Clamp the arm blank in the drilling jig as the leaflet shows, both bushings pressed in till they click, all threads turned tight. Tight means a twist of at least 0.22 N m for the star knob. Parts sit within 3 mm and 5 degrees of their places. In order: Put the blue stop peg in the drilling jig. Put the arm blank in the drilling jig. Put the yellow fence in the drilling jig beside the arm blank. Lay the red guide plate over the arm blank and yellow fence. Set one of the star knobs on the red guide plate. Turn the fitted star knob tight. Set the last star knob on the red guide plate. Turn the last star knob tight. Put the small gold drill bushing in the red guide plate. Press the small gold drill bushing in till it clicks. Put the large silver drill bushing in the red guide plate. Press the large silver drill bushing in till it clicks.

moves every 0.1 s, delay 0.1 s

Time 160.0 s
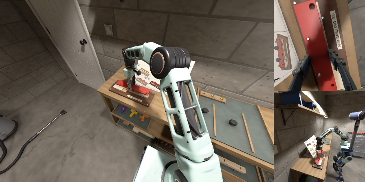C549 R489632384504600494454497411057e523534312

R500503499
R500505499
R500505499501500500500
R500507498503500501500
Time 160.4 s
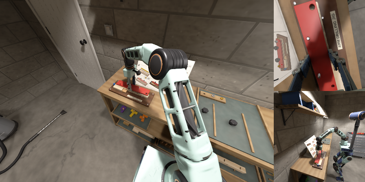C548 R489632384505600495455497411057e522535313

R500508498
R500500500
hold
hold
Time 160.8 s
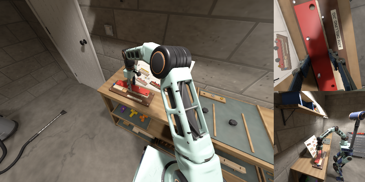C549 R489632384504600498455500411057e523532311

R500500499
hold
hold
R500499499
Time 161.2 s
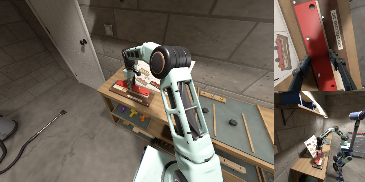C549 R489632384504600498455500411057e523532311

R500498498
R500497498
R499497499499499499500
hold
R499500499
R499503498499500500500
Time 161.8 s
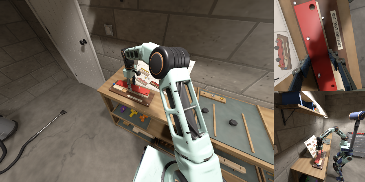C549 R489632384505600497455500411057e522533311

R499504498
R499505499
R499506499
R500500500500500500500
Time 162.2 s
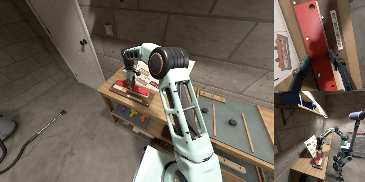C548 R489632384505600497454500411057e522533312

R499499499
hold
R499500499499499500500
hold
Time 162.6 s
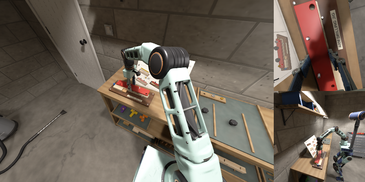C549 R489632384505600497454500411057e522533311

hold
R499499499
R499498499
R499497499499499501500
R499497499497499503500
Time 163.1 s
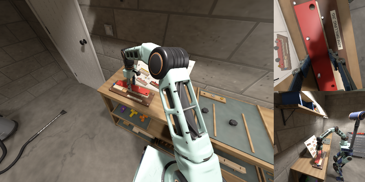C549 R489632384505600497454499411057e522533311

R498497499496499506500
R498499499
R498501498
R498503498500498500500
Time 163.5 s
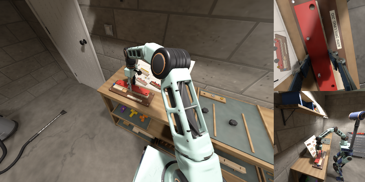C549 R489632384500600493454494411057e524534313

R498504498500498499500
R497506498500499496500
R496507498500499494500
R500500501500500501500
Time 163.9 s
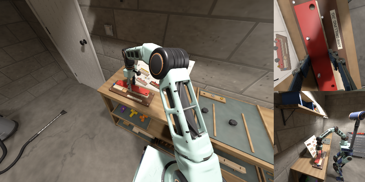C548 R489632384505600496454499411057e522534312

R500500501499500504500
R500500501
R499500500
hold
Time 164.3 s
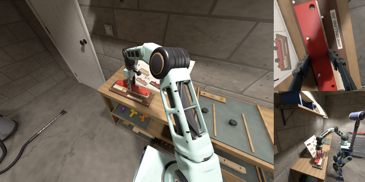C549 R489632384503600496454498411057e523533312

hold
R499501500500500500515
hold
hold
hold
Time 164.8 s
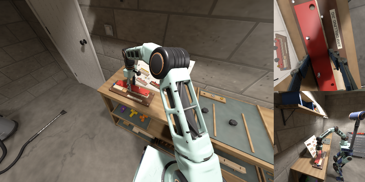C549 R489632384503600496454498411069e523533312

hold
hold
R501485500
R504471499500498500500
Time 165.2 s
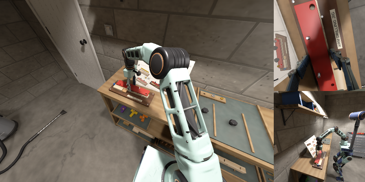C549 R489632384503600496454497411072e523533312

R518467492500489500500
R535473484499480500500
R549480478500473500500
R555489475500469500500
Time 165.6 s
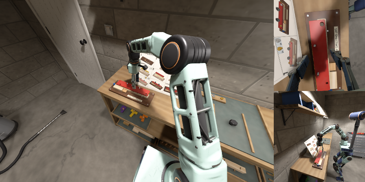C549 R499619379503600497474498403072e528524306

R558493474499467500500
R559495474498466500497e536477473
R558496474499467500500e534481472
R559497473499467500500
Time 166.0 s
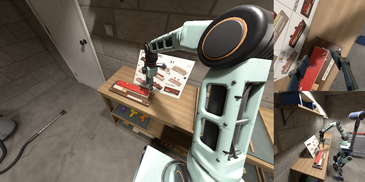C549 R525616368504600499524498403069e544511293

R559498473499466500500
R557498474498466500500
R557499474498467500500
R559499474499467500496
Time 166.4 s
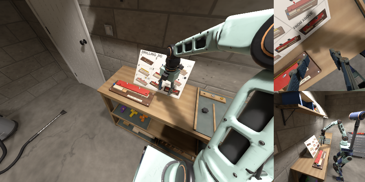C549 R551615356503600501569499428069e555504279

R558499473499466500500
R559499473498466500494
R558500473498466500500
R557500474499466500500
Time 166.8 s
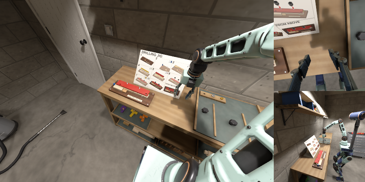C549 R577614344501600502595499470063e562501268

R559500473499466500500e521501484
R559500473499466499497e523503485
R559501474499466499500
R558502474499466499500
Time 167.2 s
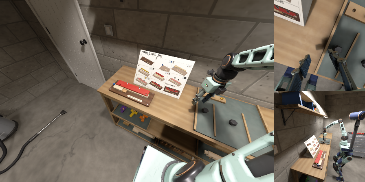C549 R602615332500600502598499522060e571501261

R558502474499466499500
R558502473499466499500
R558503474499467500500
R558504474499466499500
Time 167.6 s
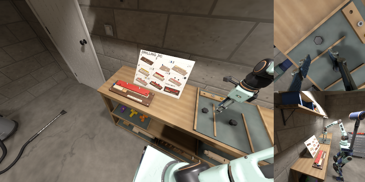C549 R628615320500600502574499567060e582505255

R556506475499467499500e533519485
R552507476499470499500
R537515483499479499500
R519521492500489499500
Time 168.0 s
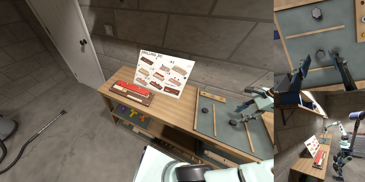C549 R652619310499600501536500593060e597514249

R507517498500495499500
R502510499
R499505500
hold
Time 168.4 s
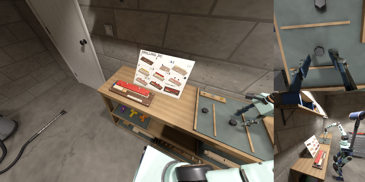C549 R655625308499600500529500596060e602518248

hold
hold
R500512501
R500523501500499500500
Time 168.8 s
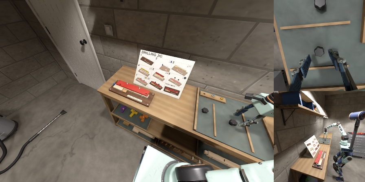C549 R655626308500600500530500596060e602518248

R500524500
R500518500500500500465
R500509500500500500500
hold
